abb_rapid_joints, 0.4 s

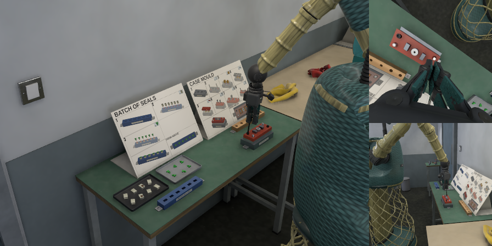R joints 130 11 27 113 -55 -34 23, 662 -70 144, 1 1 -100, -60 80 0, 5. Torso joints 707. Base. Camera -655 904 1058, 78 -37 -50, -43 -90 0
MoveAbsJ [129.8,10.9,27.2,113.0,-54.6,-34.0,22.7], vmax, fine, tool0;
g_MoveTo 4.9;
Set_torso [707.3];
Set_base [0.0,0.0,0.0];

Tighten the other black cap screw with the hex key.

MoveAbsJ [133.4,0.9,20.4,112.5,-35.2,-27.4,63.9], vmax, fine, tool0;
g_MoveTo 0.1;
